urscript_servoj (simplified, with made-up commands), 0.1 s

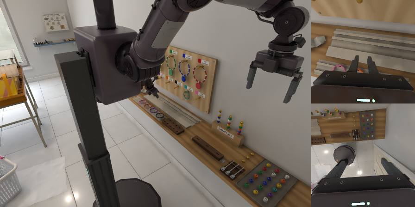R joints 4 139 -11 99 -74 47 100, 370 -506 522, 0 0 -100, 0 -100 0, 110. L joints -10 4 8 97 3 -55 -5, 506 337 95, 52 18 -83, 12 -98 -13, 26. Torso joints 880. Base. Camera -214 -731 793, 48 71 -51, 82 -57 -2
right: servoj([0.0624, 2.4249, -0.1992, 1.7333, -1.2884, 0.8212, 1.7391])
right: rq_move(0)
left: servoj([-0.1707, 0.0641, 0.1448, 1.7009, 0.0555, -0.9628, -0.0823])
left: rq_move(194)
set_torso([0.880])
set_base([0.000, 0.000, 0.0000])

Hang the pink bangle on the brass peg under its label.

right: servoj([0.0590, 2.4245, -0.1986, 1.7308, -1.2876, 0.8214, 1.7384])
left: servoj([-0.0571, 0.0501, 0.3525, 1.6172, -0.1478, -1.2236, -0.1091])
set_base([0.000, 0.000, -0.0001])
